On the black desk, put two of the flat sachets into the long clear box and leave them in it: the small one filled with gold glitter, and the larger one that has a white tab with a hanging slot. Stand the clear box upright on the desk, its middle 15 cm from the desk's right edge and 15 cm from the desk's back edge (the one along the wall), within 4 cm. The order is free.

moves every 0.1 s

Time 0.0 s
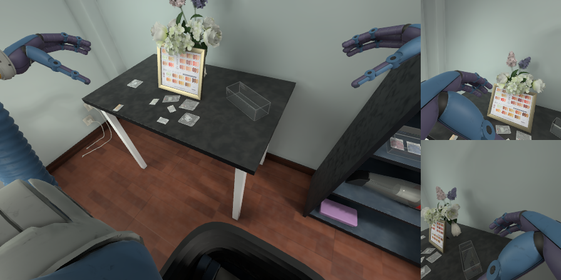C549 R579555353423555531525483595116t515473639i523611642m506611642r489611637e642629246 L408550371573555539526530408116t515527639i523389642m506389642r489389637e361646293

R500498499 L500498498
Li499500500m500502500
Li497500500m499521499r500512501
R501499498 L501498499i495500500m499554482r499550491
Li494500500m500565458r500571464
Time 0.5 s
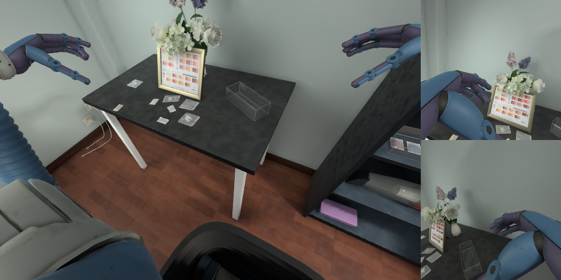C549 R579555353423555531525483595116t515473639i523611642m506611642r489611637e642629246 L408550370573555539526530408100t515527639i519389642m505434630r489428633e361646293

Li495500500m501546444r502557437
Lm502519462r502525448
hold
Lm500501496r501500493
Lt500499500i500501500m500500498
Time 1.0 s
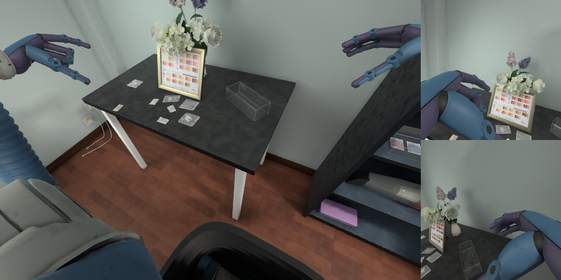C549 R579555353423555531525483595116t515473639i523611642m506611642r489611637e642629246 L408550371573555539526530408085t515527639i515389642m506466581r491469571e361646293

L498502502501502503500t500496501i500504500
L495509508502505507500t500493502i500507500
L490517516503510513500t500490502i500509500
L486523522504513518500t500490502i500510500
L484527526505515521500t500492503i500510500
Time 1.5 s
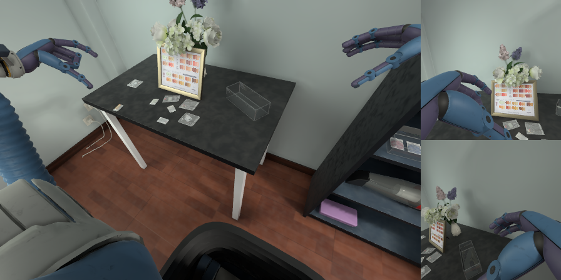C549 R579555353423555531525483595116t515473639i523611642m506611642r489611637e642629246 L402560378565569531504538408066t515515642i515402642m507466581r492468571e359645291

L484530527505516522500t500489501i500510500
L484531527505517522500t500489499i500510500
L484530527506517522500t500491499i500510500
L484531527506516522500t500498499i500510500
L485531527506516523500t500495498i500510500
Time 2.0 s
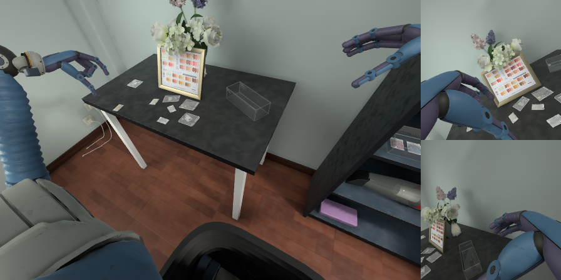C549 R579555353423556531525483595116t515473639i523611642m506611642r489611637e643629246 L392579393541589522459539417047t515504643i515419642m507466581r492468571e353638290

L485531527506516523500t500494499i500511500
L485531526506516523500t500493501i500505500
L485532526505516523500t500492501i500505500
L485532526505516523500t500490501i500503500
L485532526506516522500t499499500
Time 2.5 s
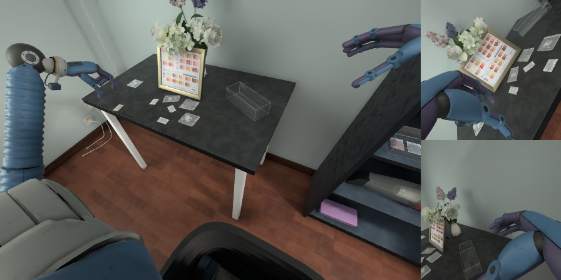C549 R579555353423556531525483595116t515473639i523611642m506611642r489611637e643629246 L382598408508597523424520439031t516493644i515429642m506465580r492468571e345629292

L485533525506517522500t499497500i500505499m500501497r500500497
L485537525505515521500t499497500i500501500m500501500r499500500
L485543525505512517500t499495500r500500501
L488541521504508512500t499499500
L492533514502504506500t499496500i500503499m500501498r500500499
